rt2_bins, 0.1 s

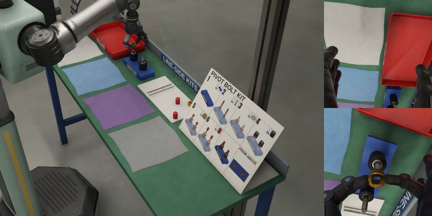R 642 -25 117, 0 1 -100, 99 16 1, 22, tips 0 -23 129, 23 81 144, 0 17 130, -23 78 145. L 597 303 220, -1 0 -100, 98 -20 -1, 126, tips 0 76 145, 23 -74 147, 0 -74 147, -23 -74 147. Base. Camera -494 -1448 1224, 52 56 -64, 73 -68 0

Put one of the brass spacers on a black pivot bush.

0 128 128 127 128 128 128 240 128 128 128 128 128 128 128 128 128 128 128 128 128 128 128 128 128 128 0 128 128 128 128 128 128 128 128 128 128 128 128 128 128 128
